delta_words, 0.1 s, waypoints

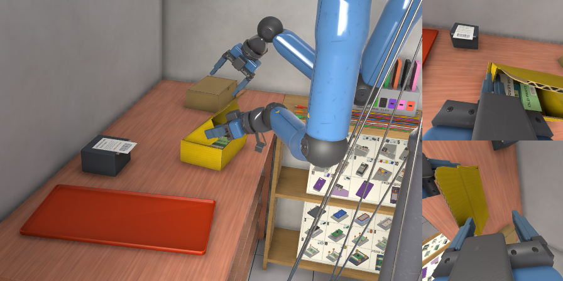R 65 476 1455, -54 81 24, -75 -59 32, 85. L 25 608 1346, -82 44 37, 41 -2 91, 6. Base. Camera 725, 2 43 90, 100 -4 0

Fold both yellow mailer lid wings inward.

R down 5 near 10 tipaway 0 close 1 L right 3 near 2 tipnear 1 tipright 1 open 18 B500501500
